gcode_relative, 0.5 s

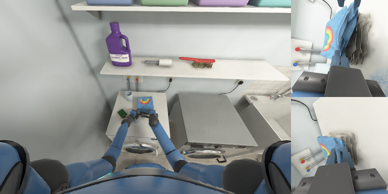R 583 -60 102, 76 0 -65, -65 0 -76, 20. L 619 64 81, 81 -43 -39, -43 1 -90, 6. Base. Camera 107 0 912, 63 0 -77, 0 -100 0

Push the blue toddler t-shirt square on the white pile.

T1 G91 G1 X16.2 Y1.8 Z23.7 A0.0 B1.6 C-0.2 S8.0
T2 G91 G1 X0.0 Y0.0 Z0.0 A0.0 B0.0 C0.0 S3.3
